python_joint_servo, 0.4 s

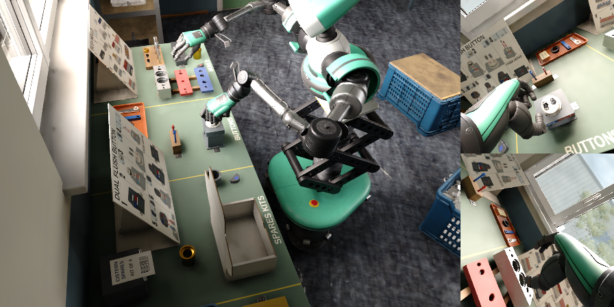R joints 85 85 -66 121 46 -29 22, 618 -293 169, 60 -9 -79, 70 52 48, 61, tips 15 9 124, 24 85 126, 6 84 125, -10 40 66, -21 39 59. L joints 104 52 -81 121 58 -77 78, 553 96 124, 1 -18 -98, -100 -6 0, 17, tips 17 -25 106, 17 -69 107, 6 -44 74, -10 -40 66, -21 -39 60. Torso joints 114. Base. Camera 776 1194 1047, -18 -69 -70, -97 24 0
right.servo_j([1.478, 1.490, -1.160, 2.119, 0.807, -0.512, 0.385])
right.gripper.move(0.061)
right.move_thumb(0.015, 0.009, 0.124)
right.move_index(0.024, 0.085, 0.126)
right.move_middle(0.006, 0.084, 0.125)
right.move_ring(-0.010, 0.040, 0.066)
right.move_little(-0.021, 0.039, 0.059)
left.servo_j([1.820, 0.903, -1.405, 2.110, 1.017, -1.348, 1.356])
left.gripper.move(0.017)
left.move_thumb(0.017, -0.025, 0.106)
left.move_index(0.017, -0.069, 0.107)
left.move_middle(0.006, -0.044, 0.074)
left.move_ring(-0.010, -0.040, 0.066)
left.move_little(-0.021, -0.039, 0.060)
torso.move(0.114)
base.move(0.000, 0.000, 0.000)

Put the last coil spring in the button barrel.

right.gripper.move(0.060)
right.move_index(0.023, 0.085, 0.125)
right.move_middle(0.006, 0.085, 0.125)
left.servo_j([1.789, 0.879, -1.428, 2.111, 0.929, -1.321, 1.400])
left.move_little(-0.021, -0.039, 0.059)
